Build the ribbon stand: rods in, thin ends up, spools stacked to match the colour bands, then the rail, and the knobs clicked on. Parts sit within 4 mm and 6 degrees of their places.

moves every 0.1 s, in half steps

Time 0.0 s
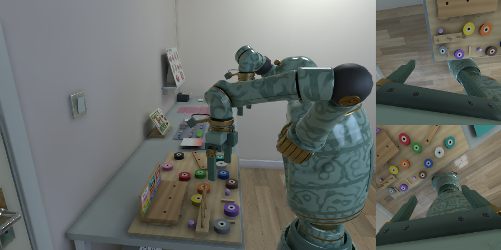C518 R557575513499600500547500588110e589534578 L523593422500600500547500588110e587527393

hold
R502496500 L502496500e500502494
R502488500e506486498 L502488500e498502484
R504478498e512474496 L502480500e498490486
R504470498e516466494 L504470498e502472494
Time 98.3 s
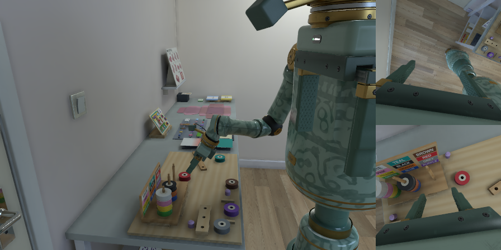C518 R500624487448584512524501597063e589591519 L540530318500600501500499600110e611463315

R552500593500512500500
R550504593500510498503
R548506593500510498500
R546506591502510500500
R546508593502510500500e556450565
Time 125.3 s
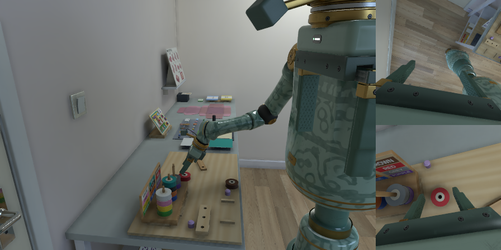C518 R490638510447584508515500599068e587584532 L540530318500600500500500600110e611464315

R500540500
R502544500
R502534502
R502522500
R500510500
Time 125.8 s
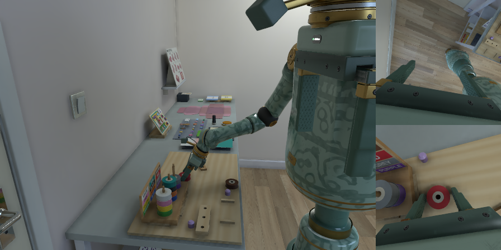C518 R490648510447584508515500599063e586585530 L540530318500600500500500600110e611464315

R500504500
hold
hold
R500498500500500500480
hold
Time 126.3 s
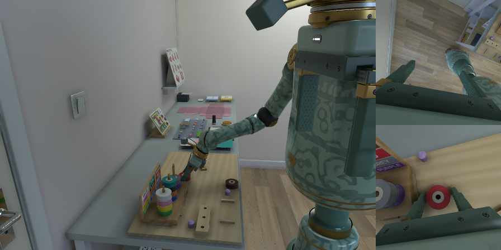C518 R490648510447584508515500599055e586585529 L540530318500600500500500600110e611464315

hold
hold
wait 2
R502476500
R500450498
R498426490500500506500
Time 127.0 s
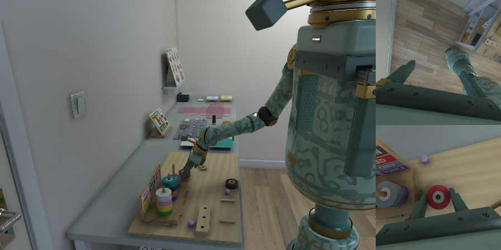C518 R490643510447584508515500599052e587585531 L540530318500600500500500600110e611464315

R494410482500500510500e502490514
R489404470502500512500e494494504
R483406456502500514500e484504488
R479414445502502514500e475512471
R474422437502502514500
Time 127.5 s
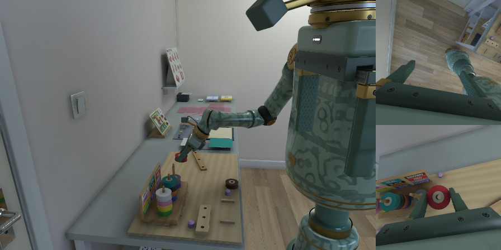C518 R486618500438578509515501599052e584585530 L540530318500600500500500600110e611464315

R472436429502500512500
R474456431500500510500
R481484452500500506500
R491510478
R498514494
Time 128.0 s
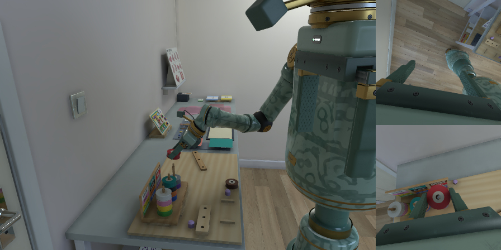C518 R481609486432573510516501599052e577588519 L540530318500600500500500600110e611463315

R502508502
hold
R500500500
hold
hold
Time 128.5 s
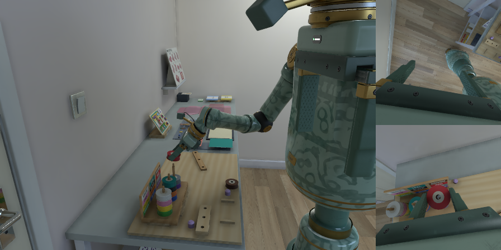C518 R481611486432573510515501599052e577588519 L540530318500600500500500600110e611463315

R500514498
R500528498
R502532500
R502528500
R502522500
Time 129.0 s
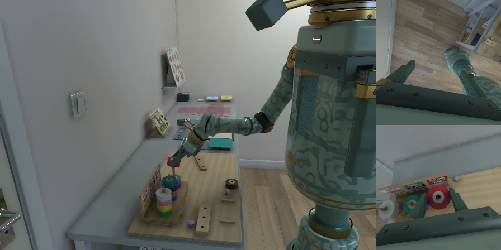C518 R481618485432573510515500599052e579588518 L540530318500600500500500600110e611463315

R502518500500498498500
R500520500498498484500e482494498
R498522500495500472500
R496530500497500474500
R498538500498500484500
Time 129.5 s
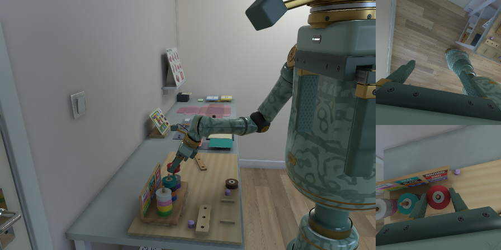C518 R480625485445583508515500599052e574587517 L540530318500600500500500600110e611463315

R500540500
R500534502
R502526500
R502516500
R500508500
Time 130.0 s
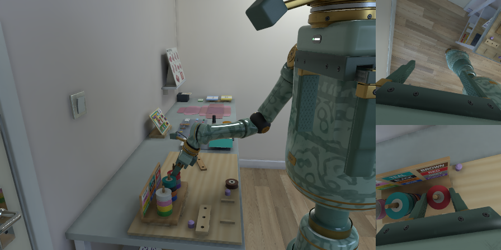C518 R480632485446584507515501599052e574588516 L540530318500600500500500600110e611463315

hold
R502500500
hold
hold
R500500500500500500511
hold
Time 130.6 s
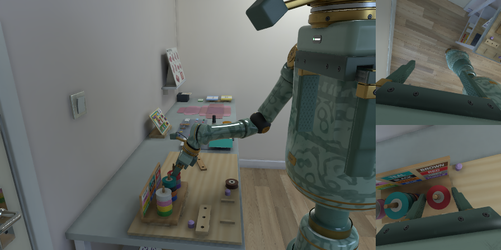C518 R480633485446584507515501599063e574588515 L540530318500600500500500600110e611463315

R500498500
hold
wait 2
R506494500
R524478497
R548466497
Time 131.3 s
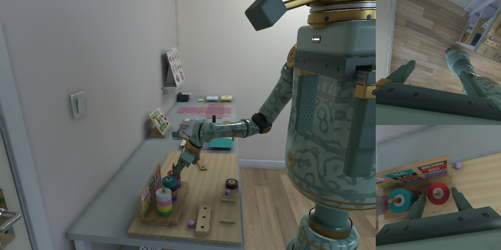C518 R484629485446584507515501599063e576588516 L540530318500600500500500600110e611463315

R572464502500498500500
R588470508e563504536
R596480510500496500500
R600492513500496498503
R600502515502496498500
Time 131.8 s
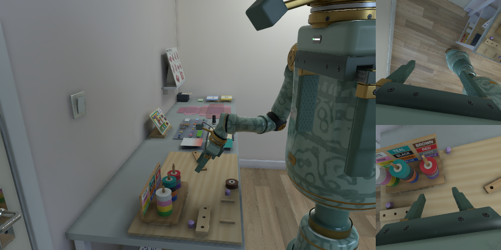C518 R509624487446584506512501599066e594589525 L540530318500600500500500600110e611463315

R600510517502496500500
R598516518500496500500
R596524518500496498500e575462550
R590536518500496498500e567458548
R578546516500496500500e559462537
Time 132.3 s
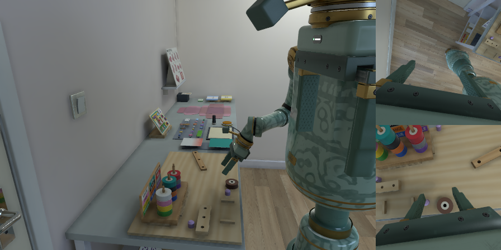C518 R534631492446584504508500600066e616581538 L540530318500600501500499600110e611463315

R552546511
R528540505
R512524502
R504510500
R500502500
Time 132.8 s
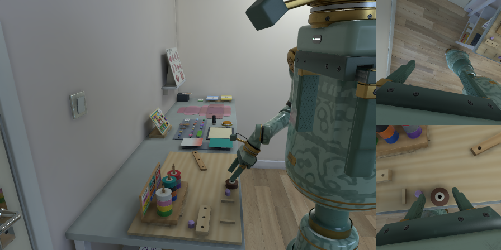C518 R540638493446584504507500600066e622578540 L540530318500600500500500600110e611464315

hold
hold
R500520500500498498497
R500540500
R500542500
R500534500
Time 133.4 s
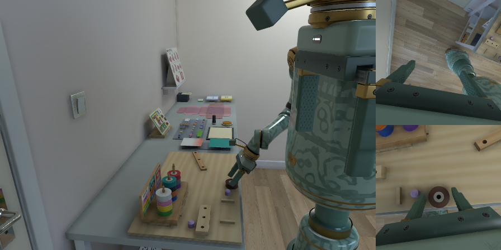C518 R540645493447585504506500600063e621579538 L540530318500600500500500600110e611464315

R500522500
R500510500
R500504500
hold
hold
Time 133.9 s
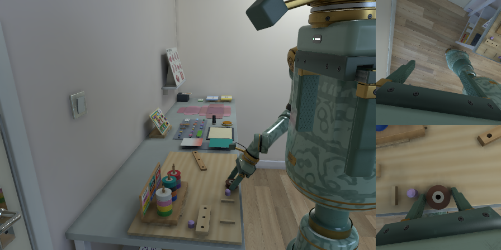C518 R540648493447585504506500600063e621580537 L540530318500600500500500600110e611464315

R500498502498500500480
hold
hold
hold
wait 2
R498476498
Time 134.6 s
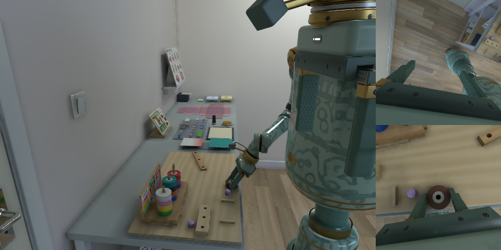C518 R540648493447585503506501600052e621580538 L540530318500600500500500600110e611464315

R490450498
R470430497502502504500e480498507
R446418493502504508500
R430420492500504508500
R420426490500504508500
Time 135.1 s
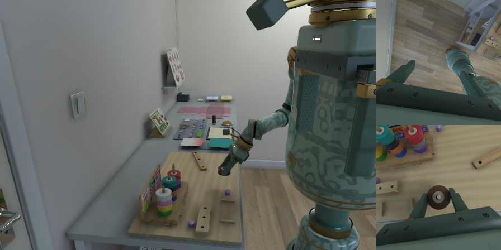C518 R529630492443582505509500600052e615581537 L540530318500600500500500600110e611463315

R414432488502504510500
R412436488502504510500
R408440488500504510500e423520466
R406446488500504510500e417514466
R404452486500504510500e417510462
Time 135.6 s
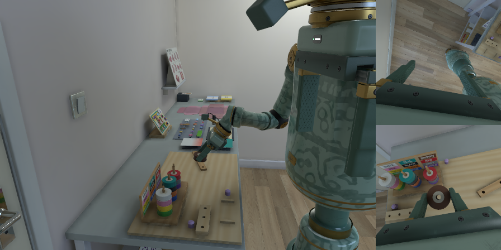C518 R504613489437577508513500599052e595588528 L540530318500600500500500600110e611463315

R402458486500504510500e419502460
R404472486500504508500e423494464
R412490488500502508500
R444512493
R480526499
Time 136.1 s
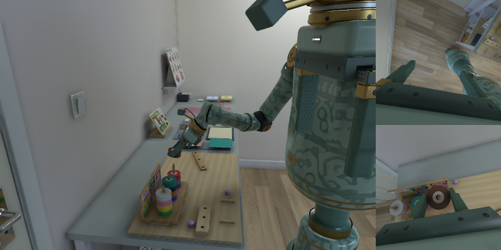C518 R481608486432573510515501599052e577587519 L540530318500600500500500600110e611463315

R500522502
R504510502
R502504500
hold
hold
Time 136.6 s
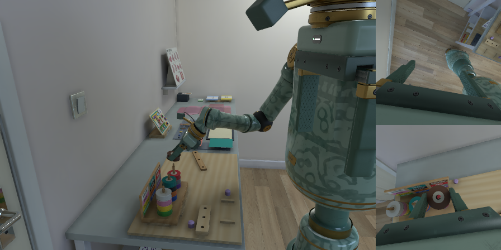C518 R480611486432573510515501599052e577587519 L540530318500600500500500600110e611463315

hold
hold
hold
R500514498500502500500
R500528498
R502530500
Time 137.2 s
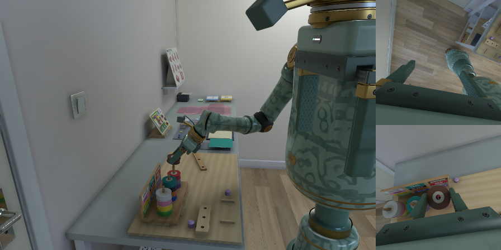C518 R481615485432573510516501599052e578588519 L540530318500600500500500600110e611463315

R504526500
R502522500
R502518500500500498500
R500520502498500484500
R496522500495500470500
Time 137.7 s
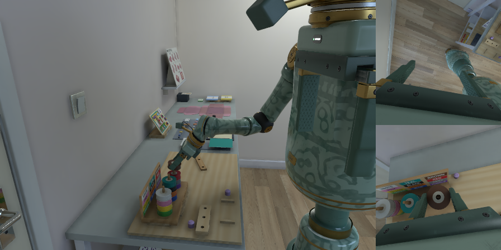C518 R481621486438578509516501599052e578588518 L540530318500600500500500600110e611463315

R496526500497500474500
R498530500498500484500
R500526502498500492500
R500516502
R500506500
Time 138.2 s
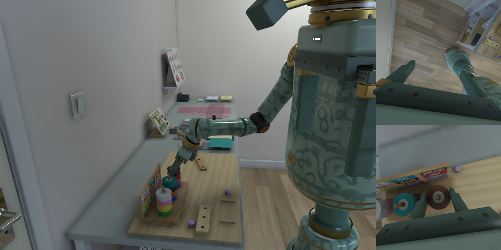C518 R480627486447585508516501599052e573587515 L540530318500600500500500600110e611463315

hold
hold
R500500500500500500511
hold
R500498500
Re496498506
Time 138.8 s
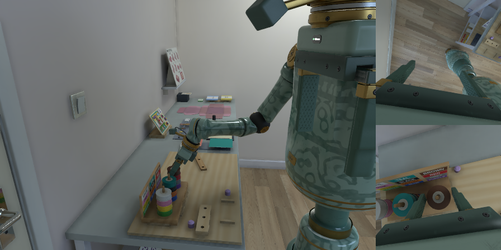C518 R480627485447585508515501599063e573587515 L540530318500600500500500600110e611463315

hold
hold
R512488502
R532472501
R546466515498506498500
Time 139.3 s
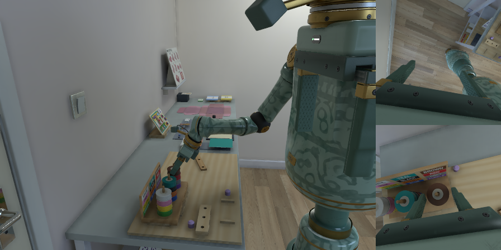C518 R483624486447585508516501599063e575588517 L540530318500600500500500600110e611464315

R549472537496518494500
R543482553492528490496
R536492561490532486500
R530500567488534486500
R526504569488534488500
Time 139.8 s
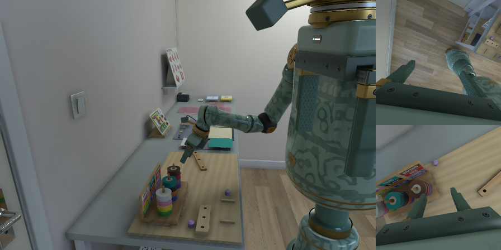C518 R494620499457590512539507592059e583589520 L540530318500600500500500600110e611464315

R526506569490534488495
R524508567490534486500
R522510567490534486500e504494512
R520512570490534486500
R520514570490534488495
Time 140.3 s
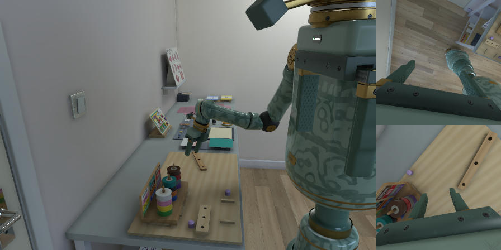C518 R501623518473595513567509573054e585589523 L540530318500600500500500600110e611463315

R520514568490534488500
R518516568490534488500
R516518568490534488500
R516522568490534486496
R516524568490532488500
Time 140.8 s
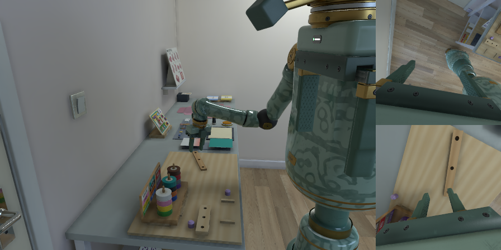C518 R506629537488599508588507547045e584587526 L540530318500600500500500600110e611463315

R514526564490532488500
R514530562490534488500
R511534552490530490500
R507538538494522492500
R505530522498512496500
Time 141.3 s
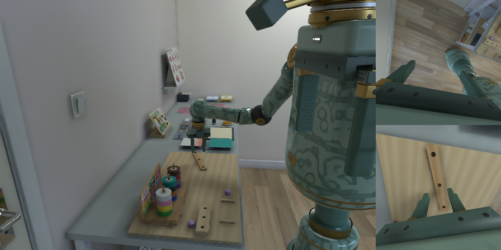C518 R509638551500600500598500520045e578583529 L540530318500600500500500600110e611463315

R502516508
R500506502500500500500
hold
R500498500
hold
hold
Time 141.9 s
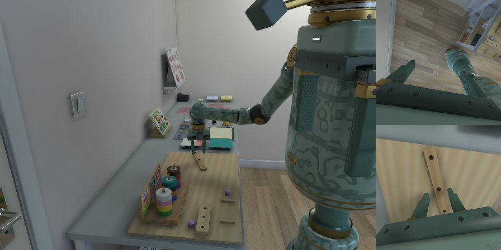C518 R509640553500600500598500519045e578583529 L540530318500600500500500600110e611463315

hold
R502520500500500500492
R504540500500502500500
R504542500
R502534500
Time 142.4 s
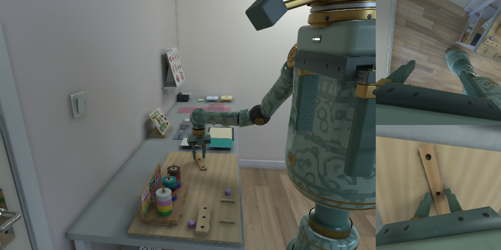C518 R510648553500600500598500518037e578583528 L540530318500600500500500600110e611463315

R500522498
R500510498
R500504500
hold
hold
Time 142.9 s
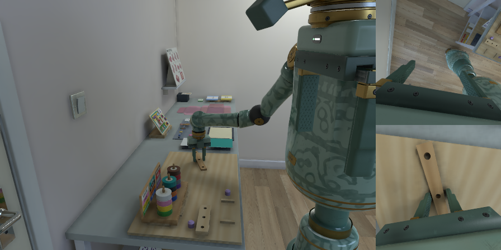C518 R510650552500600500598500518037e577583528 L540530318500600500500500600110e611463315

R500498500500500500480
hold
hold
hold
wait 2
R500478498
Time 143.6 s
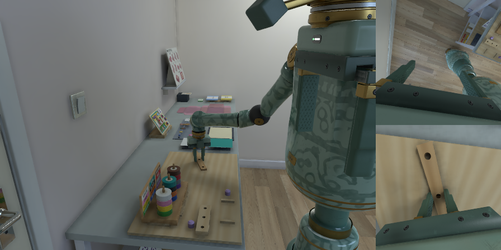C518 R510650552500600500598500518027e577583528 L540530318500600500500500600110e611463315

R498458494500496500500
R496456484502484500500
R493462476504470500500
R491466470504464500500
R489470468502464500500
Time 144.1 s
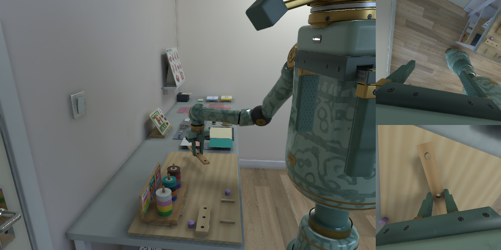C518 R508639547499600503592500540027e579584528 L540530318500600500500500600110e611463315

R489472466504464500500
R487474464504464500500
R487476462504464500500
R487476462504464500500
R487478464504464500500
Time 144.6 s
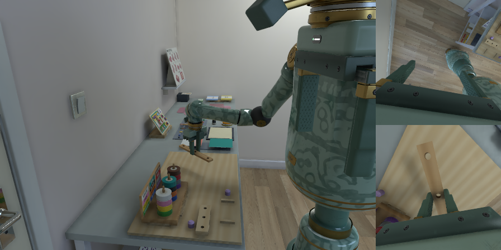C518 R504632537498600506573497569027e578584526 L540530318500600500500500600110e611463315

R487478462504464500500
R489480460504464500500
R487480460504464500500
R487480460504464500500
R487482462504464500500
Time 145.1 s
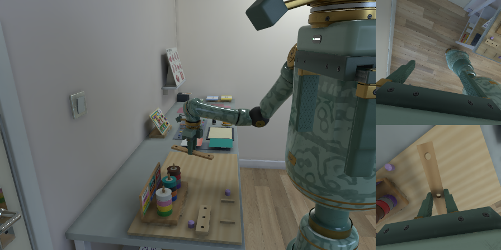C518 R500626526495599510545494589027e575584525 L540530318500600500500500600110e611463315

R487482460502464500500
R487482460502464500500
R487482460504464500500
R487484460504464500500
R487484460504464500500
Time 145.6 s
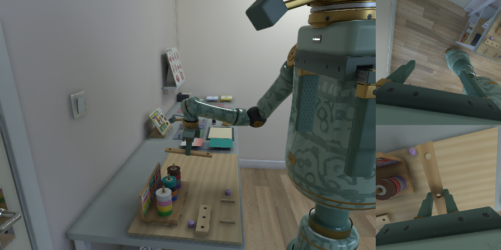C518 R497622515491599511512490599027e572583523 L540530318500600500500500600110e611463315

R487484460504464500500
R487484460504464500500
R487484458504464500500
R487484458504462500500
R487486460504464500500
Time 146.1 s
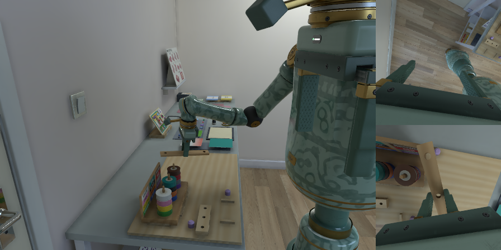C518 R493617504487599511476486596027e567582520 L540530318500600500500500600110e611463315

R485486460504464502500
R487486458502464500500
R487486458502464500500
R487488458504464500500
R487488458504464502500
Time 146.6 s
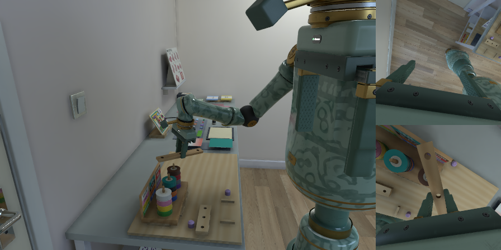C518 R488614493483598510445483582027e562580516 L540530318500600500500500600110e611463315

R487488458504464502500
R487488458504464500500
R487490458504464500500
R487490458504464500500
R487490458504464500500
